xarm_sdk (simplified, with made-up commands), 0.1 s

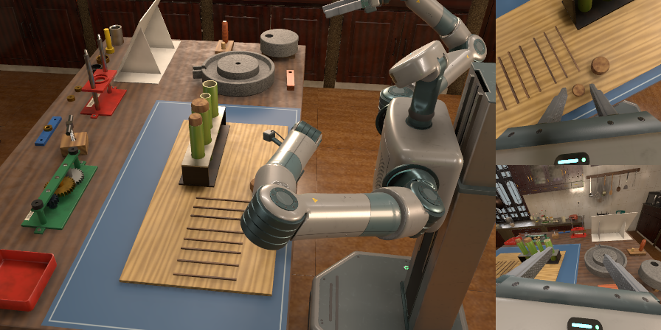R 310 -539 356, 94 14 -31, 6 -97 -25, 128. L 438 116 50, 35 -11 -93, -31 -95 0, 57. Base. Camera 335 1169 996, 12 -78 -61, -99 -14 0
right.set_servo_cartesian([310.2, -538.8, 355.7, -141.8, -66.6, -32.2])
right.set_gripper_position(850)
left.set_servo_cartesian([438.4, 116.1, 50.4, -179.8, -21.8, -18.3])
left.set_gripper_position(381)
base.move(0.0, 0.0, 0.0)

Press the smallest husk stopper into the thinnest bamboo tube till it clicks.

right.set_servo_cartesian([309.6, -539.0, 355.9, -141.8, -66.7, -32.2])
left.set_servo_cartesian([440.3, 115.7, 41.7, -179.8, -21.9, -18.3])
